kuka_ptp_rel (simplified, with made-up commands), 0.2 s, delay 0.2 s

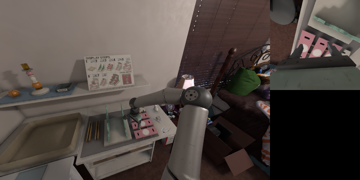R joints 52 41 66 116 -49 54 -78, 498 -14 129, 5 -1 -100, 88 48 3, 84. Torso joints 467. Camera 19 124 743, 83 -24 -51, -28 -96 0

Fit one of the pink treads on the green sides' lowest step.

PTP_REL {A1 1.95, A2 0.99, A3 -3.86, A4 1.14, A5 -1.24, A6 -2.76, A7 7.07}
